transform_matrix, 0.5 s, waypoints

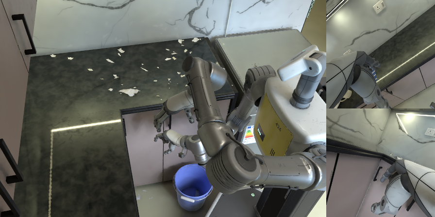R 483 -299 770, 43 -22 -87, 44 -79 42, 41, tips 12 11 134, 16 91 136, 7 47 80, -11 44 72. L 484 -63 1213, 0 0 -100, -100 0 0, 104, tips 9 10 133, 25 -112 135, 6 -113 135, -11 -113 131. Camera 691 680 2070, -15 -68 -72, -98 21 1
right matrix: 0.785 0.444 0.433 0.483 0.569 -0.793 -0.219 -0.299 0.246 0.418 -0.874 0.770; gripper: 0.041; thumb: 0.012 0.011 0.134; index: 0.016 0.091 0.136; middle: 0.007 0.047 0.080; ring: -0.011 0.044 0.072
left matrix: -0.001 -1.000 -0.002 0.484 -1.000 0.001 0.002 -0.063 -0.002 0.002 -1.000 1.213; gripper: 0.104; thumb: 0.009 0.010 0.133; index: 0.025 -0.112 0.135; middle: 0.006 -0.113 0.135; ring: -0.011 -0.113 0.131

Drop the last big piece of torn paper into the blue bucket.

right matrix: 0.707 0.668 0.232 0.591 0.706 -0.688 -0.169 -0.366 0.047 0.283 -0.958 0.889; gripper: 0.042; thumb: 0.013 0.011 0.134
left matrix: -0.001 -1.000 -0.001 0.484 -1.000 0.001 0.002 -0.064 -0.002 0.001 -1.000 1.213
